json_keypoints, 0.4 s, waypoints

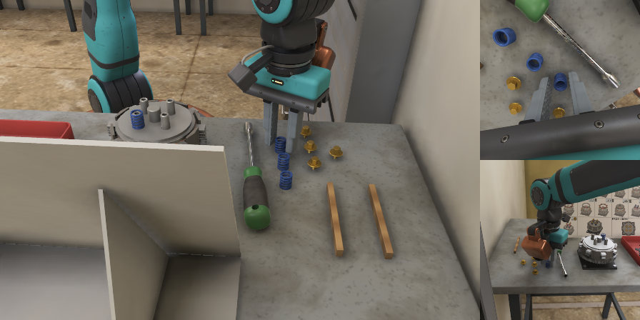R 534 362 22, 0 0 -100, -57 -82 0, 25. Camera 1064 285 391, -79 2 -61, 3 100 0
{"arm": {"points": [533.8, 362.1, 141.6, 546.9, 380.4, 21.6, 521.5, 343.5, 21.6]}}

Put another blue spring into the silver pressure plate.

{"arm": {"points": [533.9, 361.8, 151.8, 539.5, 369.7, 31.8, 528.2, 353.2, 31.8]}}
